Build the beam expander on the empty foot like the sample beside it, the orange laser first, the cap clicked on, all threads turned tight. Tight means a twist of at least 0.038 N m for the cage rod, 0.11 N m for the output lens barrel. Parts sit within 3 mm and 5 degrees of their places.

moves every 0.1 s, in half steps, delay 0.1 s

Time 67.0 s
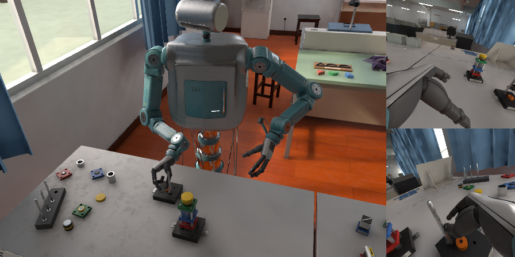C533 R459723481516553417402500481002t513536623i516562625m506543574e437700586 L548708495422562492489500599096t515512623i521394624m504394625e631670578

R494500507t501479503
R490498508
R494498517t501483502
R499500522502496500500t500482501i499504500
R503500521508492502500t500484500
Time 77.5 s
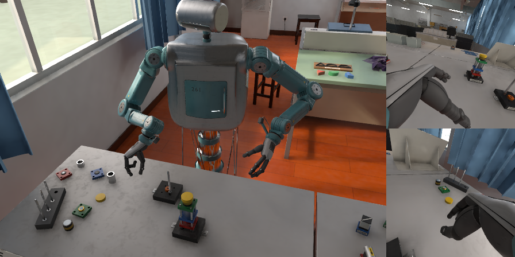C533 R421720502507591460402499481014t515527624i515567626m506544574e406687588 L549708495422562492489500599096t515512623i521394624m504394625e631670578

R390494508498500500500e437454543
R388496504498500502500e445454537
R388500497498500502500e452454530
R390504490496500501500e461458520
R389504483e469462510
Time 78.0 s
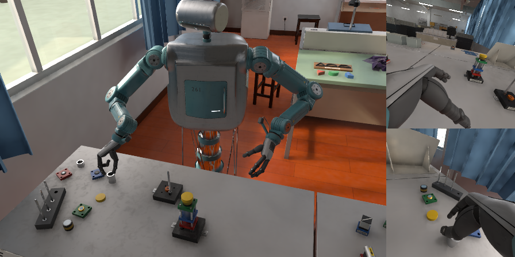C533 R392719502507590458402498480014t515527624i515567626m506544574e392675597 L549708495422562492489500599096t515512623i521394624m504394625e631670578

R390508479e477470501
R391508476498500502500e484478490
R394510470496500501500e490486479
R395512466e497492469
R395514464496502501500e501496457
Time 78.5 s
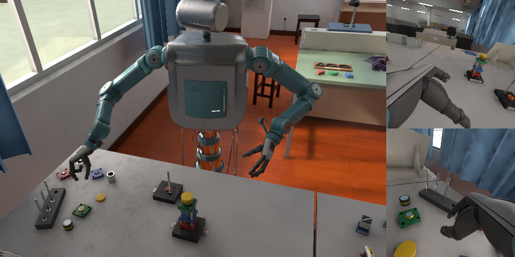C533 R363722494507589455402498480014t515527624i515567626m506544574e388670593 L549708495422562492489500599096t515512623i521394624m504394625e631670578

R400516461
R410516462498500502500
R426516465
R448512474498500502500
R471506483
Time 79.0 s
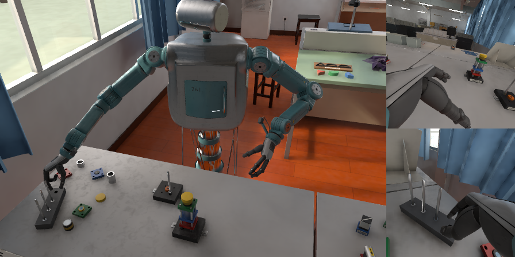C533 R341725486507588453402497481014t515527624i515567626m506544574e391669579 L549708495422562492489500599096t515512623i521394624m504394625e631670578

R488504491
hold
hold
hold
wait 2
R502504492t500502500i500496500
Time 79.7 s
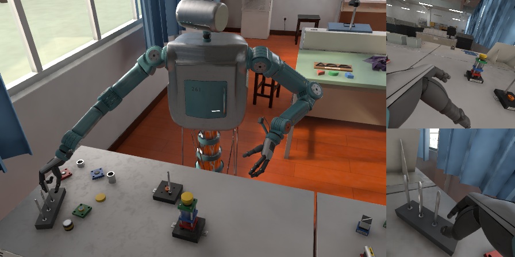C533 R340726484506588453402496481014t515527624i515567626m506544574e392669577 L549708495422562492489500599096t515512623i521394624m504394625e631670578

R505506485i500496499
R507508479t500507499i500492498m500500498
R505506477502500500500t500504500i500497500m501500500
R505504479t500502500i500498500
R504500480t501504499i501495499m500500499
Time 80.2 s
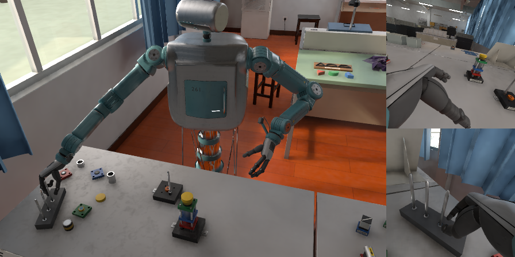C533 R341727479506588454402497481006t515532624i516561625m507544574e395669570 L549708495422562492489500599096t515512623i521394624m504394625e631670578

R503500484t500499500i499500500m500500501
R503500486t500503499i500497499m499500500
R502500490t499499501i499503501m500500501
R501500496t500501500i500499500
Rt500505499i501495499m500500498
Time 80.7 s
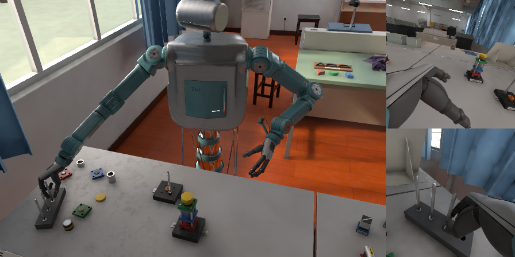C533 R342727476506588454402497481003t515533624i516559625m506544574e396668566 L549708495422562492489500599096t515512623i521394624m504394625e631670578

Rt500501500i500499500m500500501
Rt500503501i500498501m500500501
Rt500498501i500502501
Rt500504499i500496499m500500499
Rt501510497i502490497m500500497
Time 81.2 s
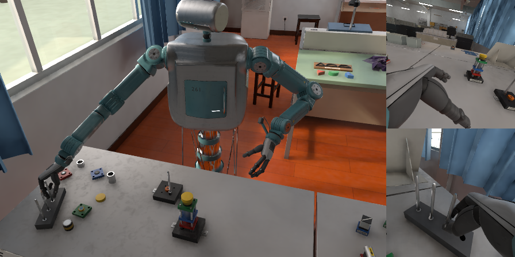C533 R342727477506588454402497481000t515535624i516558625m506544574e396668566 L549708495422562492489500599096t515512623i521394624m504394625e631670578

Rt501511496i502488496
Rt501510497i502490497m500500497
R500496500m500500497
R500490500m500500497
R500488500m500500497
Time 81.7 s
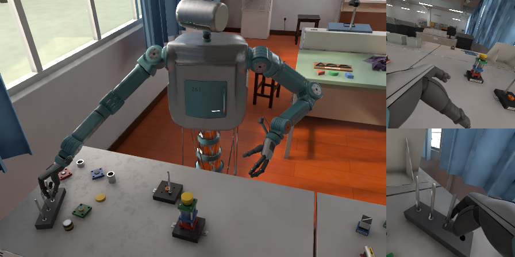C533 R342727477506588454402497481000t515537624i517555625m506544570e396668567 L549708495422562492489500599096t515512623i521394624m504394625e631670578

R500488500m500500497
hold
Rm500500497
R500498500
Rm500500497
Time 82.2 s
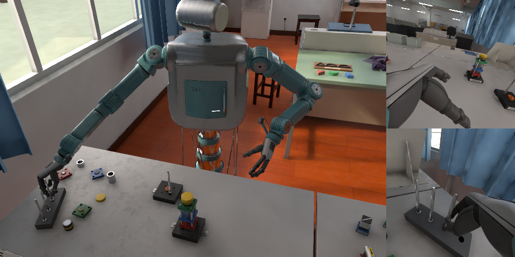C533 R341725477506588454402497481000t515537624i517555625m506544566e395668567 L549708495422562492489500599096t515512623i521394624m504394625e631670578

hold
hold
R500494500m500501499
R500486500
R500476500
R502470502
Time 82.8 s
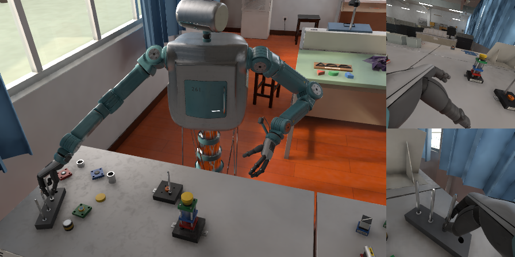C533 R342723476506588454402497481000t515537624i517555625m507545563e394667569 L549708495422562492489500599096t515512623i521394624m504394625e631670578

R508470502500498500500
R516474502500496500500
R532480503500494500500
R548486505500492500500
R564486508500490500500e485502540
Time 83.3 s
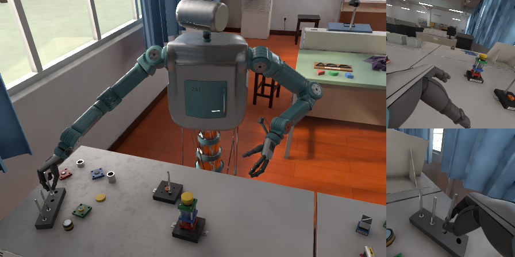C533 R347716477507588454403496477000t515537624i517555625m507545563e392668575 L549708495422562492489500599096t515512623i521394624m504394625e631670578

R576482509500488500500
R586482511500486498500
R592482510500486498500
R594484511500484500500
R594488511500484500500t502509497
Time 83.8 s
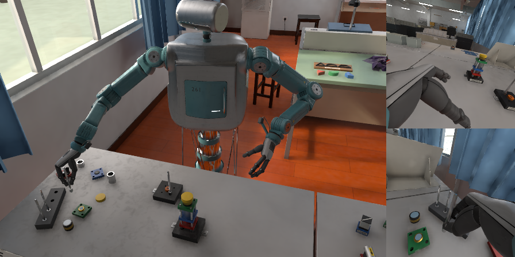C533 R368712480512588455406496467000t515537624i517555625m507545563e389669584 L549708495422562492489500599096t515512623i521394624m504394625e631670578

R592490510500484498500
R592492508500484498500e502506511
R594494509500484500500e505506507
R594496511500486500500e507512504
R594498511500486498500e512516501
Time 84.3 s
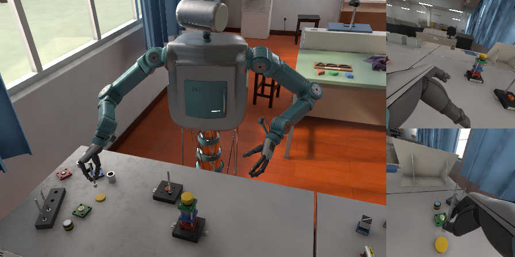C533 R393710483518588457411496454000t516537624i517555625m507545563e390671587 L549708495422562492489500599096t515512623i521394624m504394625e631670578

R594500511500484498500
R594500511500484500500
R594502511500484500500
R594502511500484500500
R592504508500484498500e524522485
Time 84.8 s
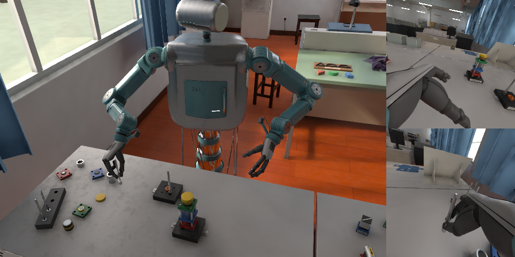C533 R418710486524588460419496442000t516537624i517555625m507545563e396678585 L549708495422562492489500599096t515512623i521394624m504394625e631670578

R592506510500486498500e526522483
R590508510500486500500e530524484
R588508509500486500500e535526483
R588510509500486500500e536526484
R588512509500486500500e538526484
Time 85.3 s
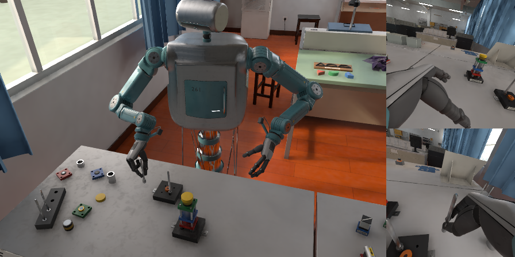C533 R443712489530588464427496432000t516537624i517555625m507545563e404684581 L549708495422562492489500599096t515512623i521394624m504394625e631670578

R588514509500486498500e540524484
R580514508500486498500
R568512507500488500500
R552514505500490500500
R538516504500494500500
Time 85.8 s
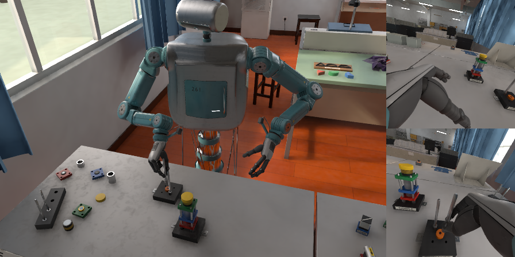C533 R463715491534588467435496424000t516537624i517555625m507545563e414690578 L549708495422562492489500599096t515512623i521394624m504394625e631670578

R526520504500496500500
R516522503
R506522501
R500516500
R500508500
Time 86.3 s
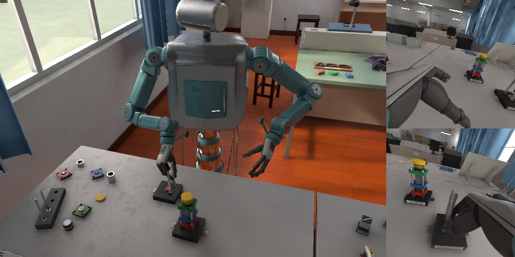C533 R469720492535588468437497422000t516537624i517555625m507545563e417691579 L549708495422562492489500599096t515512623i521394624m504394625e631670578

R500504500
hold
hold
hold
R498500500
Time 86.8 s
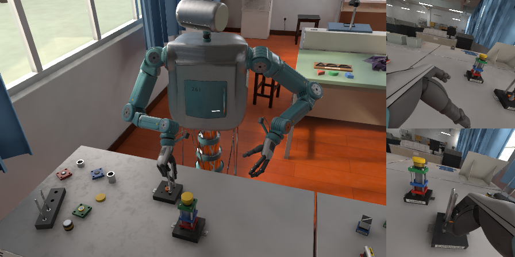C533 R469721492535588468437497422000t516537624i517555625m507545563e417691579 L549708495422562492489500599096t515512623i521394624m504394625e631670578

R498502500t503509497
R498504500
hold
R498502500
hold
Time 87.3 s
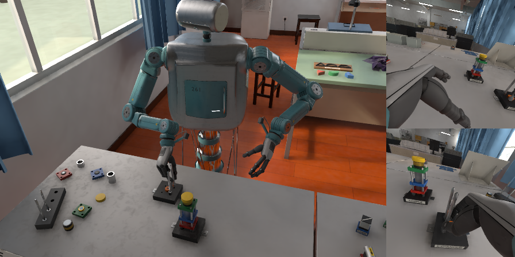C533 R468722491535588468437496422000t517537624i517555625m507545563e417691579 L549708495422562492489500599096t515512623i521394624m504394625e631670578

R500504502
R500504502
R500504500
R500504500
R500504500t500509497
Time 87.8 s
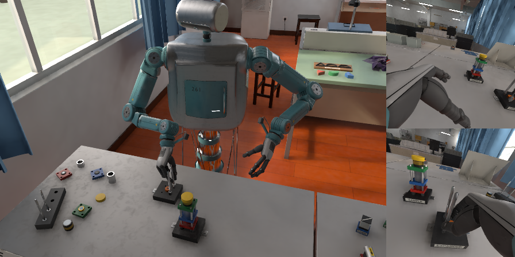C533 R468723492535588468437496422000t518537624i517555625m507545563e417692579 L549708495422562492489500599096t515512623i521394624m504394625e631670578

R500504500
R500504500
hold
hold
R500500500
R500496500e493496496
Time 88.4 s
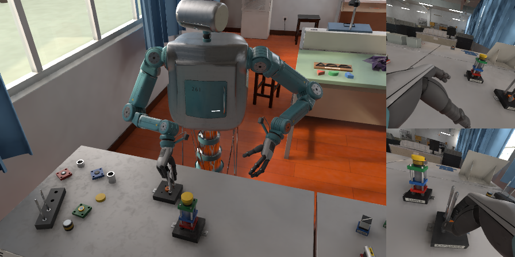C533 R468723492535588468437496422000t517537624i517555625m507545563e417692580 L549708495422562492489500599096t515512623i521394624m504394625e631670578

hold
R498494500498500500500
hold
hold
hold
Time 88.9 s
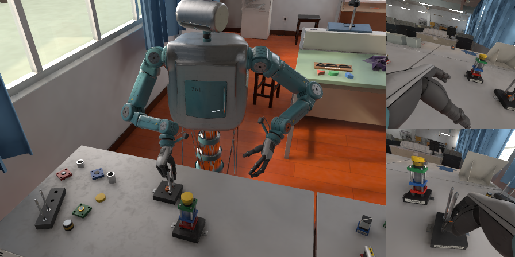C533 R468722492535588467437496422000t517537624i517555625m507545563e416691579 L549708495422562492489500599096t515512623i521394624m504394625e631670578

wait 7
R498500500
hold
hold
hold
hold
R500502500t500508498i501490496
hold
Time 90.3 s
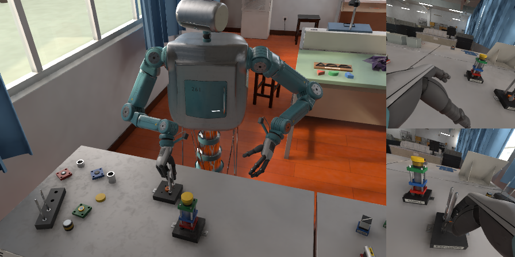C533 R468722491535588467437496422000t517537624i517555625m507545563e416691579 L549708495422562492489500599096t515512623i521394624m504394625e631670578

R500504500
hold
R500502500
hold
R500502500
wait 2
R500502500500504500500
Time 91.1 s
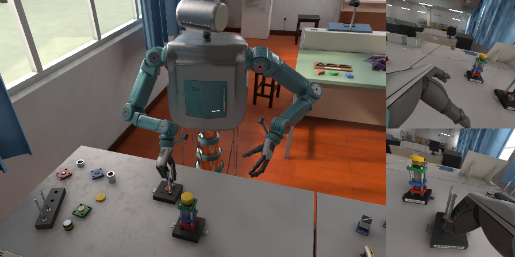C533 R468723491535588467437496422000t516536624i516554625m507545563e416691579 L549708495422562492489500599096t515512623i521394624m504394625e631670578

R500502500500508500500
R502500502502516500500
R502500502502522500500t500510497
R503500503500530500500
R503500503500534500500
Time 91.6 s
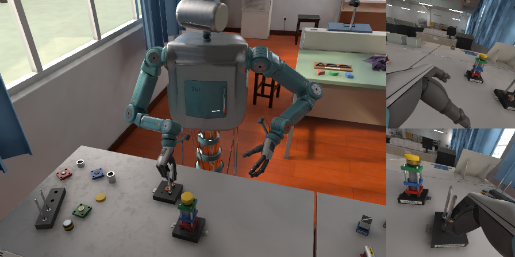C533 R468723492530588464428497431000t516537624i516554625m507545563e423694579 L549708495422562492489500599096t515512623i521394624m504394625e631670578

R505500503500536500500
R506502501500536500500e550512487
R506502501500536500500
R504502501500536500500
R504502501500536500500
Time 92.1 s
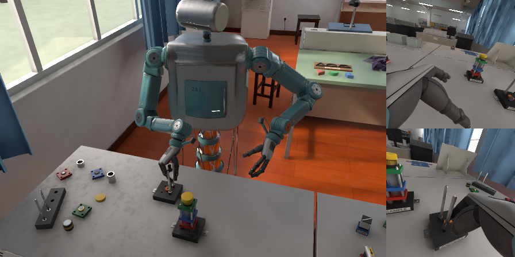C533 R468723492517588456409497458000t515537624i516555625m507545563e436698577 L549708495422562492489500599096t515512623i521394624m504394625e631670578

R504500501500536502500
R504500501500532502500
R504500501500526500500
R502500500500518500500
R500502500500510500500
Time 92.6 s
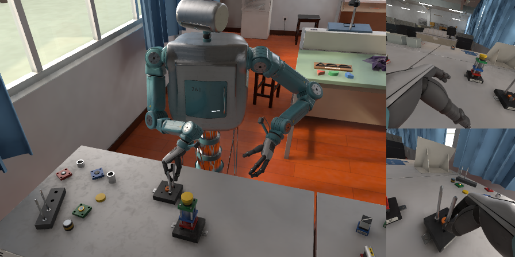C533 R469723492504588452401496485000t515537624i516554625m507545563e447698574 L549708495422562492489500599096t515512623i521394624m504394625e631670578

R500502500500506500500
R500500500
hold
hold
hold
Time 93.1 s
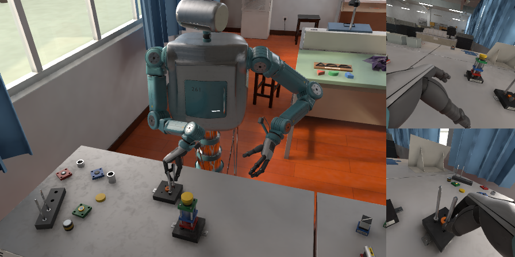C533 R469723492502588452401496489000t515537624i516554625m507545563e449698573 L549708495422562492489500599096t515512623i521394624m504394625e631670578

R500498500
R500496500
R500494500500498500500
R500494500500494498500e488498497
R500496500500488498500e477500501
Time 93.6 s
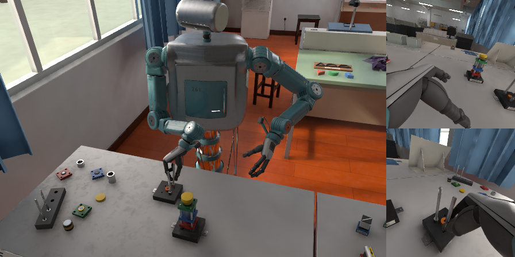C533 R469722492503588452401497487000t515536624i516554625m507545563e448698573 L549708495422562492489500599096t515512623i521394624m504394625e631670578

R498498498500482498500t502510497i501492497
R497500497503474497500
R497500497503466495500
R496500499503462495500
R497500497503462497500
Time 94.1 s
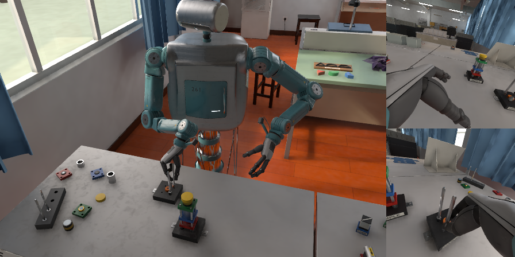C533 R469722492518589457407500463000t516537624i516555625m507545563e438698576 L549708495422562492489500599096t515512623i521394624m504394625e631670578

R497500497503462497500
R497498497503462497500e446486504
R495498497505462497500
R495498495505464497500
R497500495505466497500
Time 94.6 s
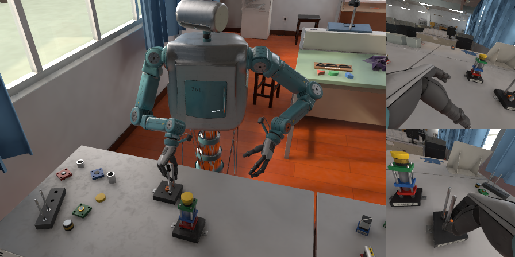C533 R468722491533589469425505434000t516537624i516555625m507545563e424694577 L549708495422562492489500599096t515512623i521394624m504394625e631670578

R499500496503472497500
R498500498502480498500
R498498498502488498500
hold
R500500500500498500500
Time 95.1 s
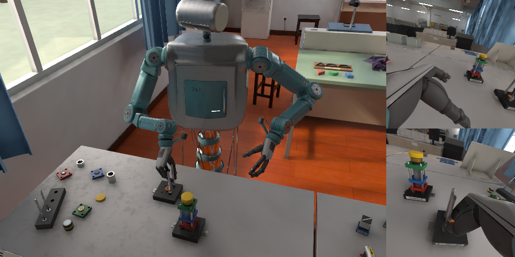C533 R468722491539589477437507423000t516537624i516555625m507545563e419692577 L549708495422562492489500599096t515512623i521394624m504394625e631670578

hold
hold
hold
R500500498
hold
R498500498
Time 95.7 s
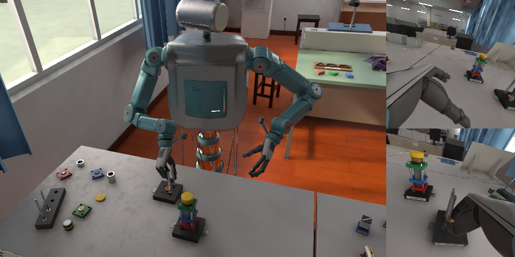C533 R468722491539589477437507422000t516537624i516555625m507545563e419692577 L549708495422562492489500599096t515512623i521394624m504394625e631670578

R498502500
hold
R500502500
R500502500
R500504500
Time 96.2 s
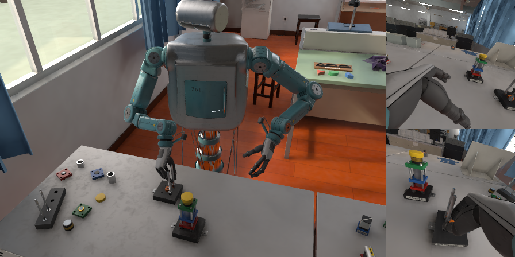C533 R468722491539589477437507422000t516537624i516555625m507545563e419692577 L549708495422562492489500599096t515512623i521394624m504394625e631670578

R500504500
R500504500
R500504500
R500504500
Rt502512496
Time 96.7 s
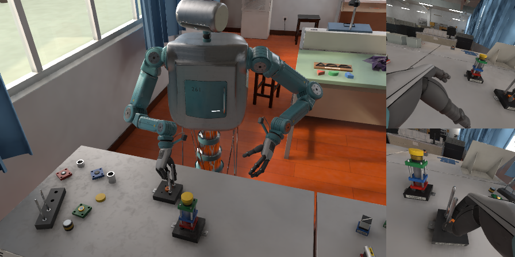C533 R468723491539589477437507422000t515536624i516554625m507545563e419692577 L549708495422562492489500599096t515512623i521394624m504394625e631670578

hold
hold
R500502498500504500500
R500502498500508500500
R500502500500516500500
R500502500500522500500t503511497i501493498e523508497
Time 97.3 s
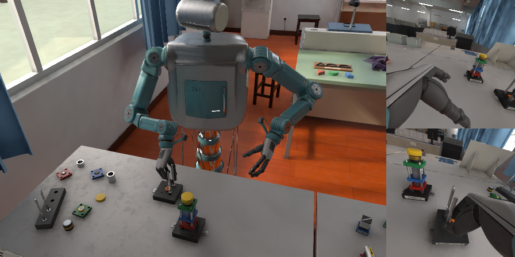C533 R468723491537589475433507426000t515536624i516554625m507545563e421693578 L549708495422562492489500599096t515512623i521394624m504394625e631670578

R502502500500530500500
R502502502500534500500
R503502503500538500500
R503502503500538500500
R503502503500538500500e545510490
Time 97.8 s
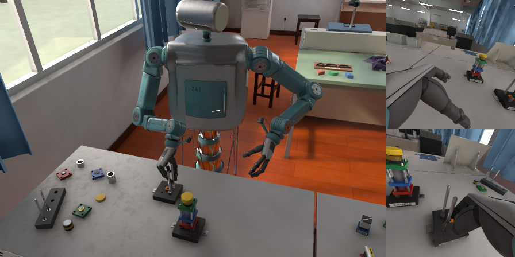C533 R468723492530589466416507446000t515537624i516555625m507545563e429696577 L549708495422562492489500599096t515512623i521394624m504394625e631670578

R503502503500538500500
R503502503500536500500
R503502503502536500500
R503502503502532500500
R503502503500526500500
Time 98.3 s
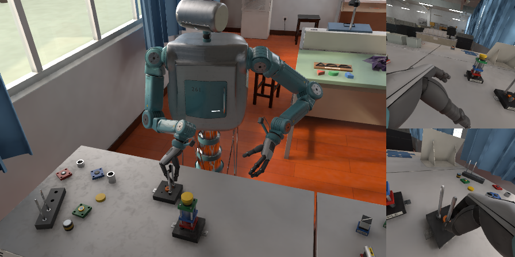C533 R469723492516589458402507479000t516537624i516555625m507545563e443698574 L549708495422562492489500599096t515512623i521394624m504394625e631670578

R502502502500518500500
R502502500500512500500
hold
hold
R500502500502500500500
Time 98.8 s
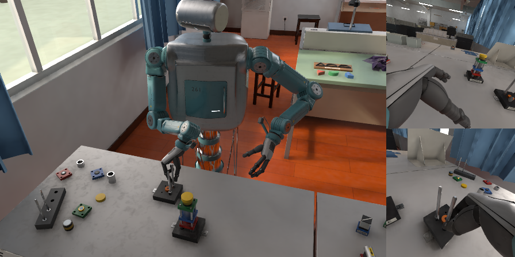C533 R469723492512589456401507489000t516537624i516556625m507545563e447698573 L549708495422562492489500599096t515512623i521394624m504394625e631670578

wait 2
Rt501507497i501493497
Rt500502499i500498499
Rt500499500i500501500
Rt500499500i500501500
Rt500498500i500502500
Rt500498500i499502500
R500500500t500496500i499504500
hold
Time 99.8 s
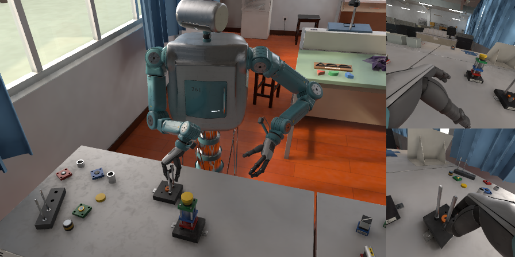C533 R469724492511589457401507489003t516534624i516559625m507545563e447698573 L549708495422562492489500599096t515512623i521394624m504394625e631670578

Rm500500502
Ri500502500m500500504
Rt499500500m500499504
Rm500499507
R500500502t499501500i500499500m500499508
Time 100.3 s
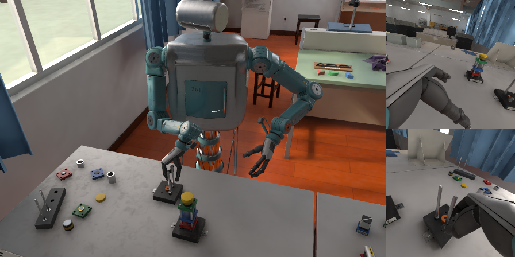C533 R469723492511589457401507489007t516532624i516562625m507544567e447698573 L549708495422562492489500599096t515512623i521394624m504394625e631670578

R500498508500500502500t499500500i500499500m500500503
R498498516499500506500m500500502
R499500524496502509500m500500502e491504512
R497500530493506511500
R495500523490510506500t501500500
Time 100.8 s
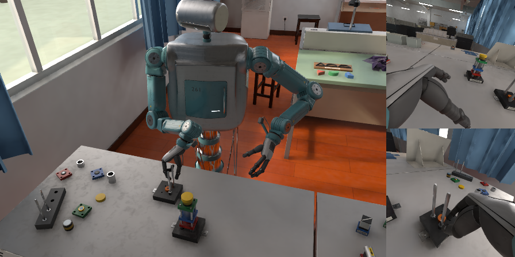C533 R468723497505589454400501491005t515532624i516561625m507543574e446699576 L549708495422562492489500599096t515512623i521394624m504394625e631670578

R493502511485516503500
R493502503477520501500
R493504503475522501500
R491504504473524500500
R493502505473526502500
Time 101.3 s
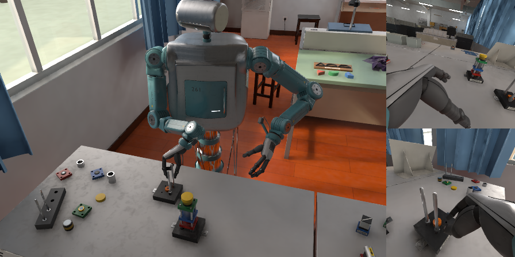C533 R466723498495578438400500509005t515532624i516561625m507543574e448700580 L549708495422562492489500599096t515512623i521394624m504394625e631670578

R495502503474526505500
R496502501474526505500
R496504501474524506500
R496504501476524507500
R494504499480522508500e517496487
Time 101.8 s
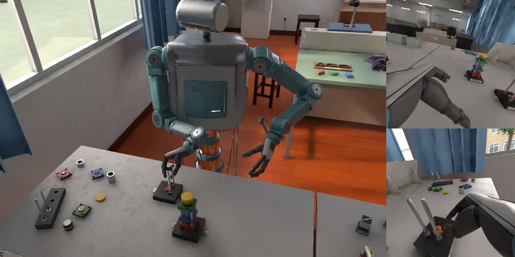C533 R464723498475561425405500531005t515532624i516561625m507543574e455700581 L549708495422562492489500599096t515512623i521394624m504394625e631670578

R488504491482518506500e503492476
R477502476489510504500e490492471
R465500464495506503500e488492473
R458500458e492494480
R458500458
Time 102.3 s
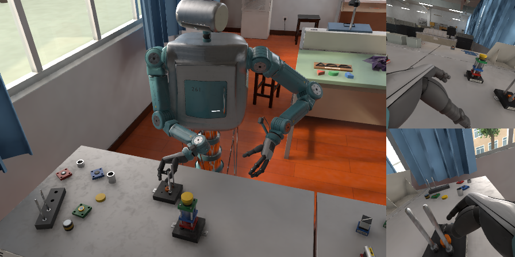C533 R456724491465553422409500540005t515532624i516561625m507543574e454698575 L549708495422562492489500599096t515512623i521394624m504394625e631670578

R469500466
R481500475
R504500482
R521500488e509492479
R523500497e504494482
